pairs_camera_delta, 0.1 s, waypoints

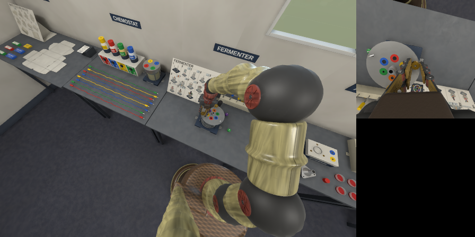R 180 -43 873, 0 45 89, -98 -17 9, 24. Base. Camera 1722, 0 -44 -90

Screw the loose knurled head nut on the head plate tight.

position x=+0 y=+0 z=+0 rotation rx=+0.0 ry=+0.2 rz=+0.3 grip=-4 | base forward=+0 left=+0 turn_left=+0.1
